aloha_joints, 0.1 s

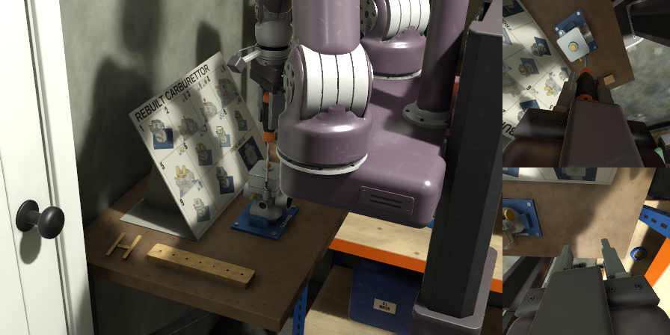R joints 42 12 70 81 0 18 -56, 287 -397 172, -1 1 -100, 22 -97 -1, 50. L joints -58 23 36 89 0 33 -72, 267 -140 265, -1 1 -100, -77 64 2, 32. Torso joints 877. Base. Camera -191 1050 852, 34 -81 -48, -92 -40 3
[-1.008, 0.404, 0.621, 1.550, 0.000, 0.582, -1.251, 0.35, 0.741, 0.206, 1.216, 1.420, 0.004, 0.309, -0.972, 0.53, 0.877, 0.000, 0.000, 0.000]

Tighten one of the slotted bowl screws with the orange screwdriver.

[-1.008, 0.393, 0.624, 1.561, -0.005, 0.569, -1.608, 0.25, 0.741, 0.206, 1.216, 1.419, 0.004, 0.309, -0.972, 0.53, 0.876, 0.000, 0.000, 0.000]
